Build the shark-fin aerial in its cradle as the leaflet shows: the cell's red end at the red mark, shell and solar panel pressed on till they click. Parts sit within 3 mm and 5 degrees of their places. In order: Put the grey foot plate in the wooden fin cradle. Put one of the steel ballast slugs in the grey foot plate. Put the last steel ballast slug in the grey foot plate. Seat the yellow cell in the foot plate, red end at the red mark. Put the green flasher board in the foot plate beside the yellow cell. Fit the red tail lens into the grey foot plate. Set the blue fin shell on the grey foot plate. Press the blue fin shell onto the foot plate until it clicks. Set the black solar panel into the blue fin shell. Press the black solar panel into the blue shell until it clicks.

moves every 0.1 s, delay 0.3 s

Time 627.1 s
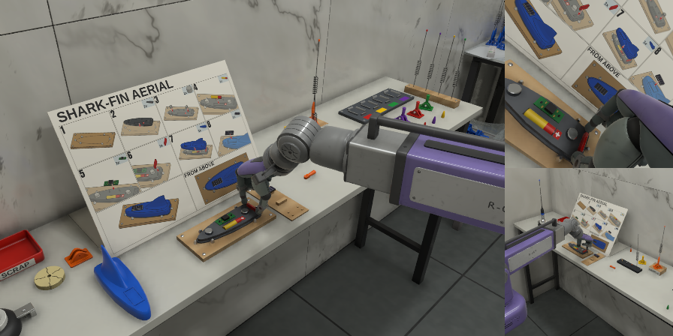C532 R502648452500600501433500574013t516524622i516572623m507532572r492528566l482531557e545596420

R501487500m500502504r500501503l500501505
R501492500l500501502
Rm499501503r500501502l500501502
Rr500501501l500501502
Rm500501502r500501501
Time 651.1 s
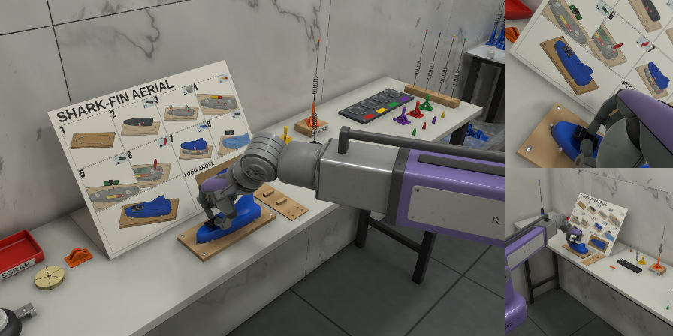C532 R484647435495600497433498574000t518535604i519559604m507532573r492529566l483531558e531597408

R501501500
hold
hold
Rt500502498i501496497
Rt500501499i500498499r500500499
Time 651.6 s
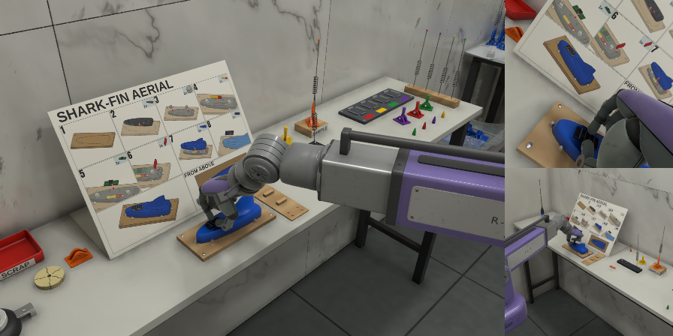C532 R484648435494600497432498573000t517535605i519559604m507532573r492529566l483531558e531598409

Rt500499500i500501500r500500501
Rr499500500
Rt500498500i500501500r500500499
Rt500498500i500502500r500500499
Rt500496500i499503501
Rt500495500i499506501m500501503r500500503l500500504
Rt500497500r500500505
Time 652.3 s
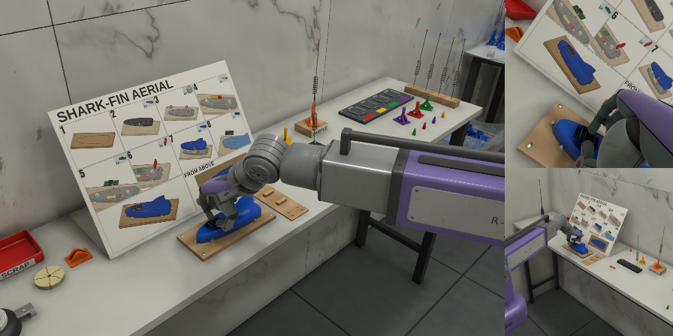C532 R484648435494600497432498573000t517533604i519560604m507532573r492529566l483531558e531598409

Rm500502510r499500506l499501509
Rm500502509r499500505l499501505
R501498501m500503506r499501503l499501504
R501496501m500501503r500501503l500501502
R501494500t501500500m499501503l500501502
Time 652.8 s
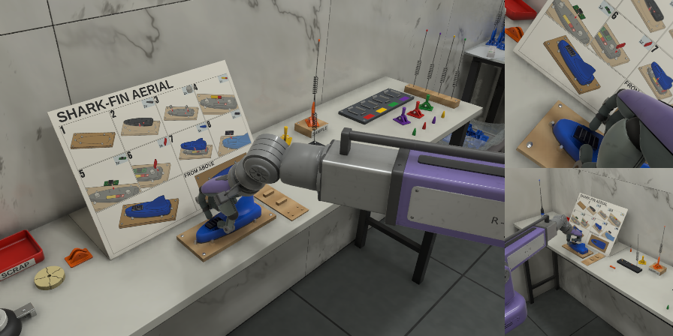C532 R484648435494600497432498573006t517529604i518566605m507534581r492529573l482532565e531598409

R501493499r500501502
R500494499501500497500m500501503r500501502l501500504
R500496499503501494500m500501502
R500497500r500501501l500500501
R500498500l500500501
